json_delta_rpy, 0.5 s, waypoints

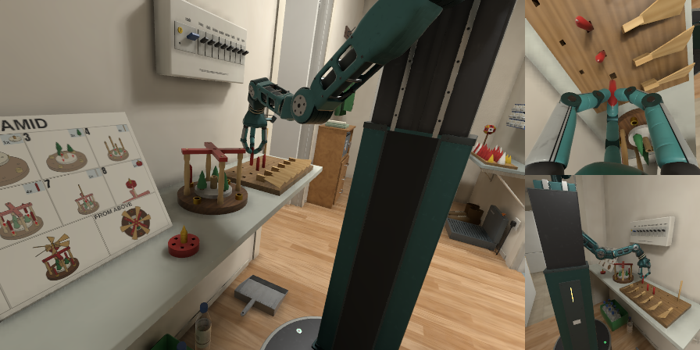R -113 -538 878, 0 -1 -100, 66 75 -1, 7, tips 0 -12 151, 11 6 151, -10 6 151. Base. Camera 623 119 1112, -74 -59 -32, -65 75 9

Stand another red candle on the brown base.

{"arm": {"position": {"x": -0.1, "y": 0.9, "z": 49.7}, "grip": 0.11, "thumb": {"thumb_x": 0.0, "thumb_y": 21.8, "thumb_z": -13.8}, "index": {"index_x": -27.5, "index_y": -16.1, "index_z": -21.8}, "middle": {"middle_x": 27.4, "middle_y": -16.1, "middle_z": -22.6}}}
